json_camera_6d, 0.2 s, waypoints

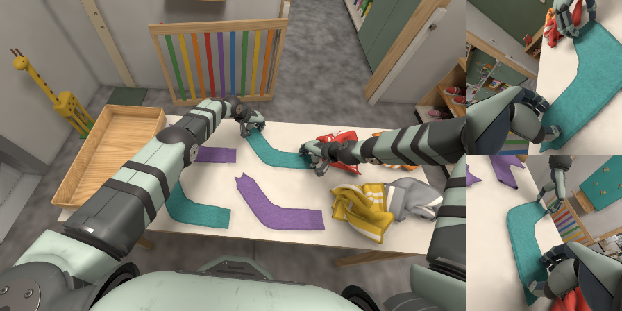R 267 15 764, -1 53 85, -43 -77 47, 37, tips 12 15 104, 18 64 105, 3 64 105, -10 65 102. L 84 -96 832, 0 52 85, -87 42 -26, 37, tips 13 -15 104, 18 -64 105, 3 -64 105, -10 -65 102. Base. Head 5 58. Camera 685, 0 -53 -85
{"right": {"position": [0.267, 0.015, 0.764], "rotation": [-0.904, 0.358, -0.233, -0.427, -0.770, 0.474], "gripper": 0.037, "thumb": [0.012, 0.015, 0.104], "index": [0.018, 0.064, 0.105], "middle": [0.003, 0.064, 0.105], "ring": [-0.010, 0.065, 0.102]}, "left": {"position": [0.084, -0.096, 0.832], "rotation": [0.496, 0.742, -0.451, -0.869, 0.424, -0.257], "gripper": 0.037, "thumb": [0.013, -0.015, 0.104], "index": [0.018, -0.064, 0.105], "middle": [0.003, -0.064, 0.105], "ring": [-0.010, -0.065, 0.102]}, "base": [0.000, 0.000, 0.000], "head": [0.089, 1.014]}

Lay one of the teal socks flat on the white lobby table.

{"right": {"position": [0.267, 0.017, 0.767], "rotation": [-0.904, 0.358, -0.234, -0.427, -0.770, 0.473], "gripper": 0.037, "thumb": [0.013, 0.014, 0.104], "index": [0.018, 0.063, 0.106], "middle": [0.003, 0.064, 0.105], "ring": [-0.010, 0.065, 0.102]}, "left": {"position": [0.084, -0.094, 0.834], "rotation": [0.495, 0.743, -0.451, -0.869, 0.423, -0.257], "gripper": 0.037, "thumb": [0.013, -0.014, 0.104], "index": [0.018, -0.063, 0.106], "middle": [0.004, -0.064, 0.105], "ring": [-0.010, -0.065, 0.102]}, "base": [0.000, 0.000, 0.000], "head": [0.089, 1.014]}
